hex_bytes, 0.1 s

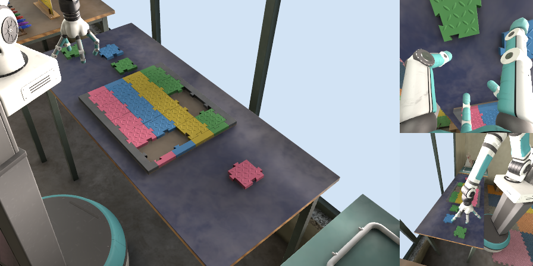R -445 873 1333, 1 100 -1, 86 -1 -51, 98, tips 0 -57 147, 107 -34 135, 33 46 147, -33 46 147, -112 -36 130. Base. Camera 938, 2 70 71, 100 -3 0

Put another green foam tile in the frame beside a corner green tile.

8676CD82F8047FB936612800800800800800800800800800800800800800800800800800800
